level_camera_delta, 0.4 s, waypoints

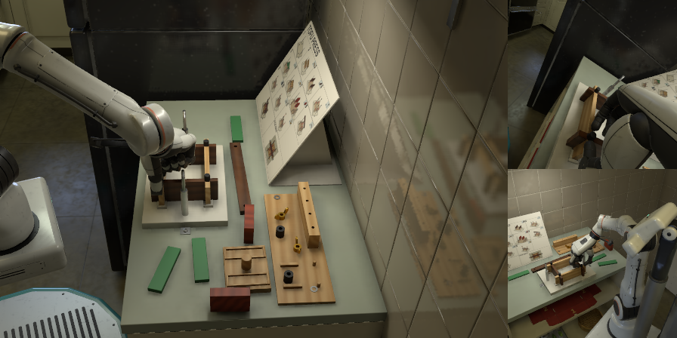R -185 872 1033, 1 100 5, 9 -5 99, 11, tips 24 43 155, 25 88 157, 9 62 104, -14 58 91, -31 56 81. Base. Camera 950, 2 62 78, 100 -3 0

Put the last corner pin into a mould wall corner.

R500494500500500500507t499493501i499506500m500499500r500499503l500500503
